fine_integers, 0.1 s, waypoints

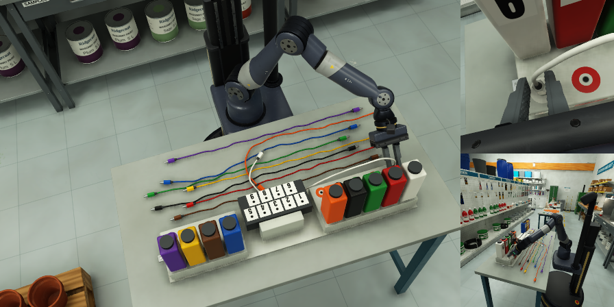R 557 369 96, 71 0 -71, 1 -100 2, 21. Base. Camera 1222 -237 1443, -55 7 -83, 27 96 -10
55651,36939,9621,28935,282,11944,2117,0,0,0

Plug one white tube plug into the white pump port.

55852,36925,9953,28945,271,11951,2117,42,-58,3
